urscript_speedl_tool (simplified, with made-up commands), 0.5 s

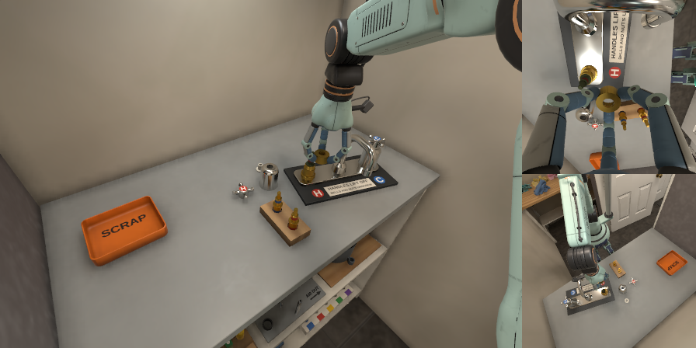R 167 360 511, 0 100 1, -15 1 -99, 30, tips 0 -24 146, 19 11 146, -21 12 147. Base. Camera 490, 3 64 77, 100 -5 0

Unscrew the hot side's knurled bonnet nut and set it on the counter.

speedl(in_tool([0.057, 0.153, 0.147, 0.00, 0.00, 0.22]), a=5)
rq_move(227)
set_thumb([0.000, 0.000, 0.000])
set_index([0.000, 0.000, 0.000])
set_middle([0.000, 0.000, 0.000])
set_base([0.000, 0.000, 0.000])
